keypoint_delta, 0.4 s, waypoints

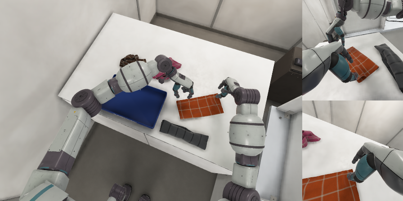R 374 954 419, -27 96 5, 38 6 92, 25, tips 22 26 153, 22 90 155, 9 54 93. L 157 956 393, 7 93 -35, -99 12 12, 27, tips 21 -25 153, 22 -90 155, 9 -54 93. Base. Camera 1847, -4 93 36, 100 4 0

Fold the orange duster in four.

R466496398489498561531493542t500500500i500500500m500500500 L523492518499499498491505508t500500500i500500500m500500500 B500500500
